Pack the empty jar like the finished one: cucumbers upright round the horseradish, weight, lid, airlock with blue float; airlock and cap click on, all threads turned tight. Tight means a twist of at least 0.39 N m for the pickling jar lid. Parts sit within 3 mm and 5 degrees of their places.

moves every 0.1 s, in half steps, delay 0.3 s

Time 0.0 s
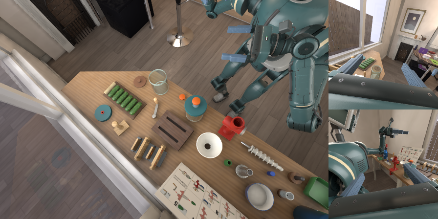C568 R550638441535508407409479464110e562701506 L539610348405512530530501595110e616660290

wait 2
B500498502
B501496504
B501493505
B502491507
B502489509
B503488510
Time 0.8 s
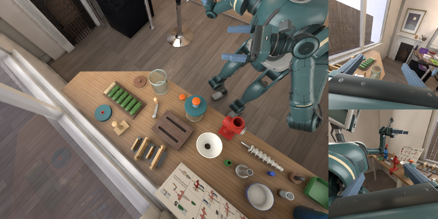C568 R549638441536508407410479463110e560701507 L538610349405512529529501596110e616660291

B503486512
B503484514
B504481515
B504479516
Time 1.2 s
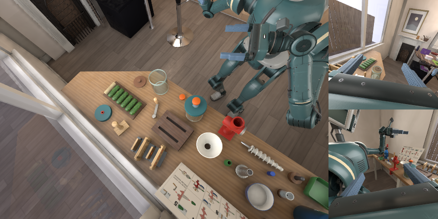C568 R545638443539508408411479461110e554701509 L537610350404512526526501597110e616660294

B505478518
B505477520
B505475521
B505473523
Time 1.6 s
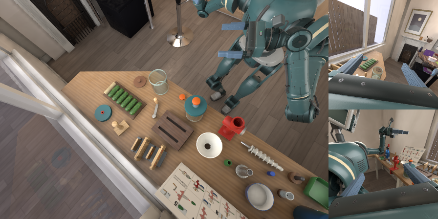C568 R537638446543508410413479456110e544701512 L534610352403512521521501598110e616660300

B506471524
B507470525
B507468526
B507467527
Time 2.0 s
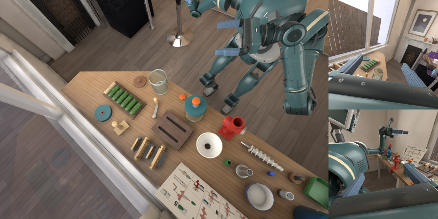C568 R528638448549508413416479450110e530701514 L531610355402512514515501599110e616660309

B507466528
B508465529
B508464530
B508463531
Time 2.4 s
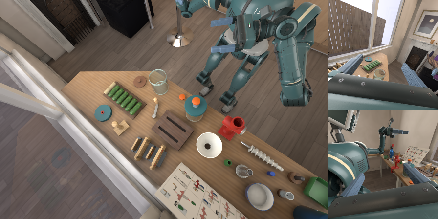C568 R516638450556508418420479444110e512701517 L527610358401512507507501600110e615660318

B508462531
B509461532
B509461533
B509460533
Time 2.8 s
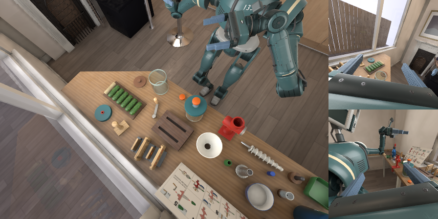C568 R502638452563508423426479437110e493701517 L521610360401512497497501600110e613660329

B509460533
B509459534
B509459534
B509459534
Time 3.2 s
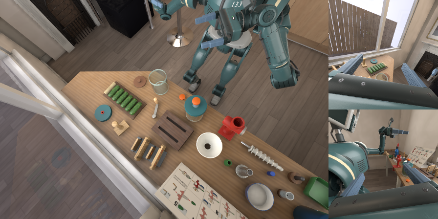C568 R488638452571508430432479430110e471701516 L516610363401512488488501599110e610660341

B509460534
B509460534
B509459534
B509459533
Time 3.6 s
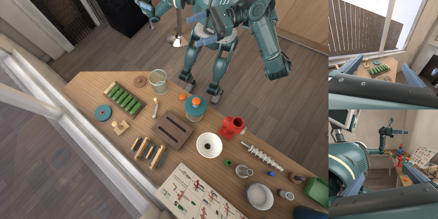C568 R472638450578508437440479423110e450701512 L509610364403512478478501597110e606660353

B509460533
B509461533
B508462532
B508462531
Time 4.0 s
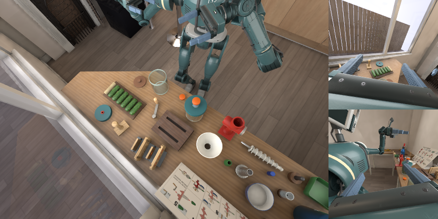C568 R457638447583508445448479417110e429701507 L503610366406512468468501595110e600660364

B508463531
B508464530
B508465529
B507466528
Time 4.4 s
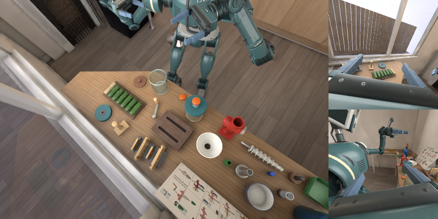C568 R444638443588508454456479413110e410701500 L497610366410512459459501591110e594660373

B507467527
B507469526
B506470525
B506471524
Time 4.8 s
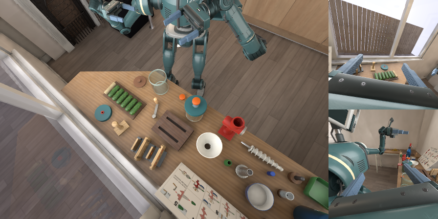C568 R432638438592508461464479409110e393701492 L491610366413512452451501587110e587660382

B506473522
B506475521
B505476520
B504478518
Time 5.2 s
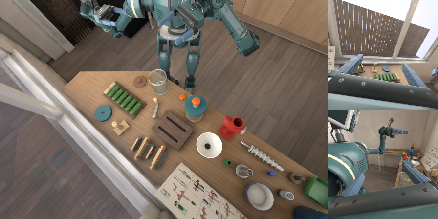C568 R423638433594507468470479407110e380701484 L487610366417512445445501584110e581660388

B504480517
B504482515
B503483514
B503485512
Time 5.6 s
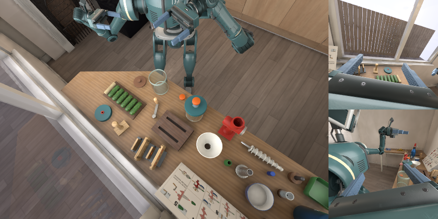C568 R415638429596507473475479405110e370701477 L483610365420512441441501580110e577660393

B502487510
B502490509
B502492507
B502494505
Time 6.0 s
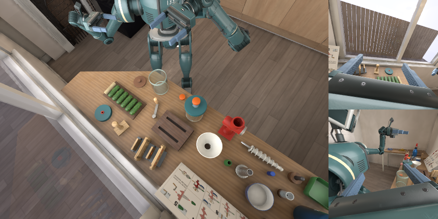C568 R411638426597507477479479405110e363701473 L481610365422512438438501578110e573660396

B501496503
B500498502
hold
hold
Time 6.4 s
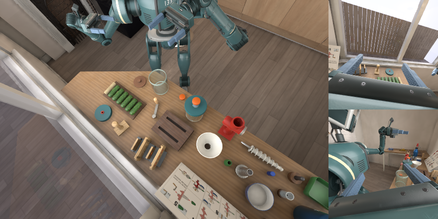C568 R409638424597507479481479404110e361701470 L480610364423512437436501577110e572660397

hold
R499502496500502500496 L499502499501498501497
R492512477506510500500 L493506493508494506500
R484522457510520502495 L485512484515488510496
R477530439514528503500 L481514477521482513500
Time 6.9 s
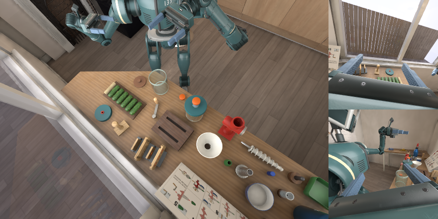C568 R409638424597508479481479404110e361701470 L480610364424512436436501577110e571660397

R473536429516534502495 L478516474524478516496
R471540426518536502500 L478518474525478518500
R471540426518536502495 L478520474525480518496
R469538427517534503500 L479520475524480516500
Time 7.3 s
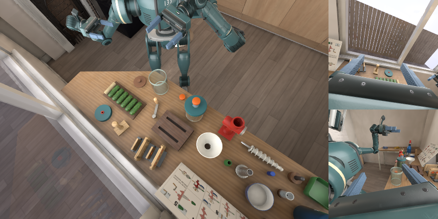C568 R405643414593511464466486407098e361701473 L477612361430514430429486569099e565660393

R471538429517534503494 L478520477524478516497
R472538433517536503500 L478520477525478518500
R473538440517536503495 L478520477525478518496
R476540446517536503500 L479520475524478516500
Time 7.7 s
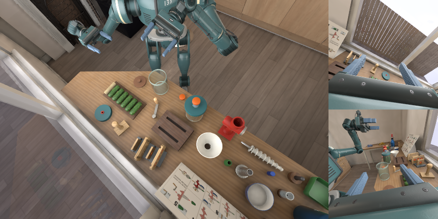C568 R399651398581518444443497418087e360699476 L472617355439519423422466553092e556660390

R476540449518536502495 L478520477524480516496
R476538454517536500500 L478520477527480516500
R478538460516536502495 L478520477527480516496e463486491
R480538464517534503500 L476520478524478516500e476474492
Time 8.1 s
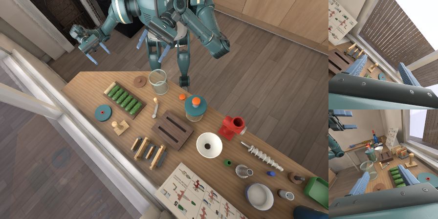C568 R393659385563527427424505436077e358697479 L468621350449526418421448532084e546660387

R480538467517534503495 L476520478524478516496e478470494
R481538471517536503500 L478520480524480516500e483470494
R482540476517536503495 L478522480525480518496e479472495
R484540477517534503500 L476522478525480518500e475472497
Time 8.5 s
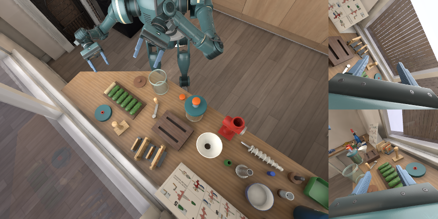C568 R389667377543538418410511458067e355693480 L463625345459536416425434509076e539656385

R482538481518534502495 L476520478524480516496e477472497
R485540487518536502500 L478522480524480516500e477470497
R486538491517536503495 L478522480525478518496e476472498
R489536497517536503500 L476520481525480518500
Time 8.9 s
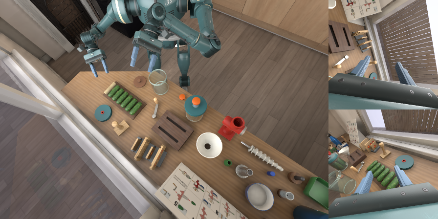C568 R385676371520549415402513484057e352689477 L458630341466547418435426485068e534650384

R490538501518536502495 L476520481524480516496
R491540505518534502500 L475522480525480515500
R491538508517534503495 L475520480525478518497
R494538514516534502500e503506475 L476520481525478518500e473478504
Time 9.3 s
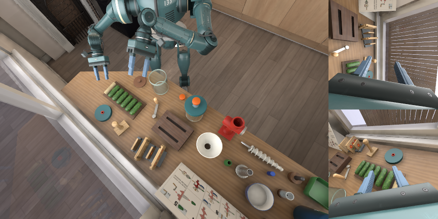C568 R382684370497559420402512512047e350687469 L453634336473557423448424462060e527646384

R497536517517536500495e515518455 L478520483524480516497
R497536517518536502500e512510449 L479516484519482515500
R497536514518534502496e503496451 L482516487517486512500
R495530515514530503500e499486462 L490506493
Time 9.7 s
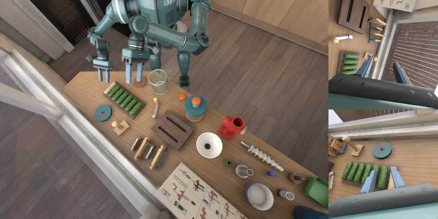C568 R381692372477568431408508538037e352689461 L448639332477568431466428440054e520643385

R497526514513524502500e501490469 L499502499503498503500
R498514507507514502500e502494482
hold
hold
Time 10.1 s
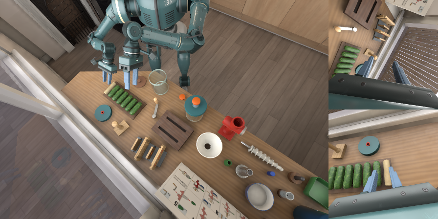C568 R380699375462575447420501560032e352687452 L445641330478573436476432431054e516643385

hold
hold
R493516493501502499500e494490503
R483532485501506499500e489482503
R478540480500508500500e487482501
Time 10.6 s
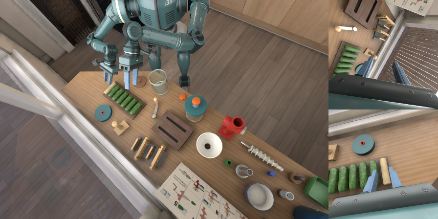C568 R380700375459576450422500563032e353687452 L445641330477573436476432431054e516643385

R476540478500508500500e490484498
R479534481500506500500e492482497
R483526485e492480497
R486520488e494488500
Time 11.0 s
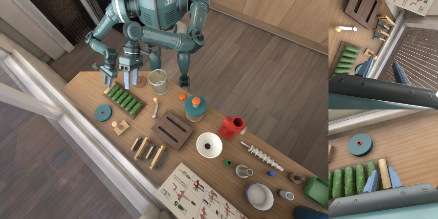C568 R377707372458577452425500566032e350684452 L445641330478573436476432431054e516643385

R490518490
R492516491
R492514491
R494508494
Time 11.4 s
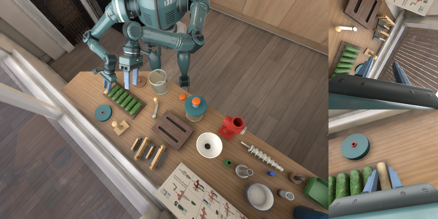C568 R374712368457577453426500568032e349681452 L445641330477573436476432431054e516643385

hold
hold
R501500501500502500496
hold
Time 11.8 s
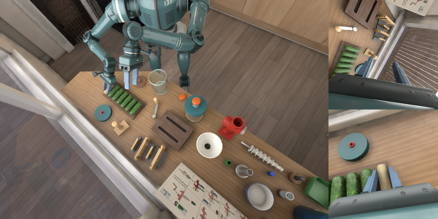C568 R372715367457577453426500567032e349682452 L445641330477573436476432431054e516643385

R500500500500500500496
R500500500500498500496
R500500500500500500496
hold
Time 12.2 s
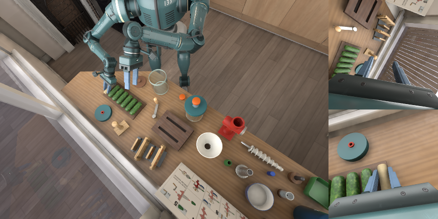C568 R373715367457577453427500568026e350682452 L445641330477573436476432431054e516643385

R500500500500500500496
hold
hold
R500478500
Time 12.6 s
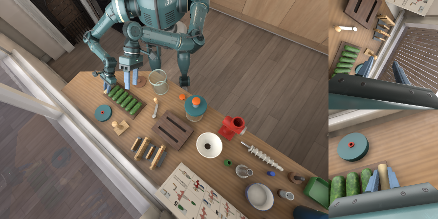C568 R373715367457577453426500568024e350682452 L445641330477573436476432431054e516643385

R503458497
R510444490500500494500
R520442481502500487500
R539446466503502480500e511484445
R556452452503502472500e516474430
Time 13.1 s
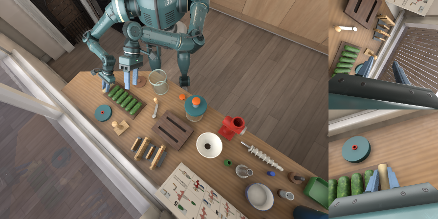C568 R373707366458578453426501568024e349680449 L445641330477573436476432431054e516643385

R566456442504502466500e530486424
R569458439505502462500e536486424
R572458439505502462500e537480429
R572456439505502465500e543484432
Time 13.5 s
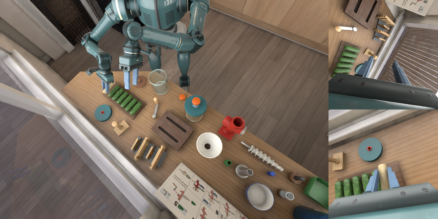C568 R384696357473586456428513568024e354677436 L445641330478573436476432431054e516643385

R572456439505502465500
R572456439504502463500
R572456439504502463500
R571454438502502465500
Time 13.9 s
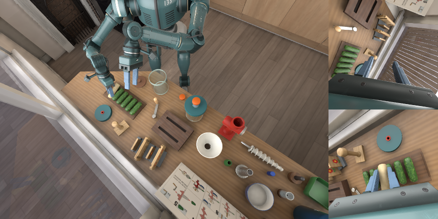C568 R400687344497592460434528570024e363674420 L445641330478573435476432431054e516643385

R571454438502502465500
R569454439504502463500
R571452441504502463500
R572452439504502463500
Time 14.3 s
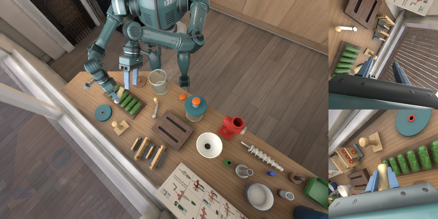C568 R415677331521591464444542572024e376670408 L445641330478573436476432431054e516643385

R568454441504502466500
R562456443504502469500
R548464457502502476500
R533476471500502483500
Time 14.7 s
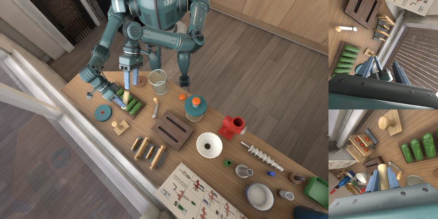C568 R431667319544583467457552574024e389661399 L445641330478573436476432431054e516643385

R516488485
R503496494500500497500
hold
hold
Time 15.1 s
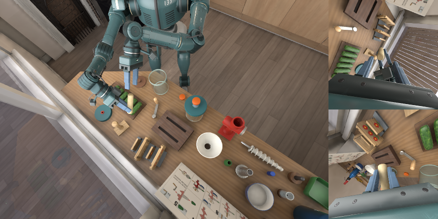C568 R439661312555577468465556575024e397655395 L445641330477573436476432431054e516643385

R500500500
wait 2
L493512493500500500496
L488526484
L485534478500500500496
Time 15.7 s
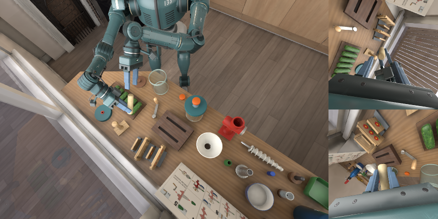C568 R439661312555577469465556575024e397654395 L445641330477573436476432431054e516643385

L486534477
L488532479500500500496
L489528480
L491522481500500500496
